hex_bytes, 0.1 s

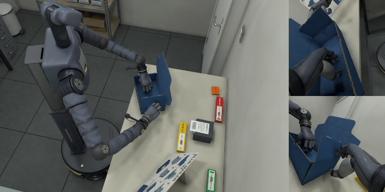R 71 1347 872, 27 72 64, 54 -66 52, 56, tips 15 11 124, 21 81 125, 4 82 126, -13 83 122, -27 82 111. L 8 1420 1085, 1 100 -1, -36 1 93, 31, tips 15 -25 124, 21 -71 125, 4 -71 125, -13 -72 121, -28 -74 109. Base. Camera 1437, 1 81 59, 100 -1 0

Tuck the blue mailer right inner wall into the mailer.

81781581081080E7B06AE8008008007FC80C7FF80080080080080080080080080080080080080080080080D7FF80E800800800800800800800800800800800800800800800800
